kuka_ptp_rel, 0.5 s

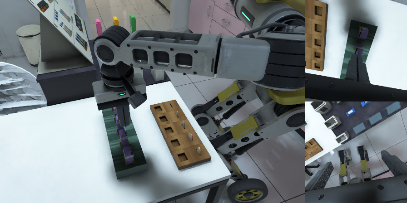R joints 145 26 -113 88 -42 98 -125, 388 -111 331, 0 0 -100, 0 -100 0, 110. L joints 120 49 -123 77 -69 86 -51, 508 348 135, 0 0 -100, 95 30 0, 1. Torso joints 246. Base. Camera 440 732 541, -1 -75 -67, -100 2 -1

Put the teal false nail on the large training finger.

L: PTP_REL {A1 -1.15, A2 0.01, A3 -0.03, A4 -0.27, A5 -0.02, A6 -0.65, A7 -0.29}
L: GRIP(0.0)
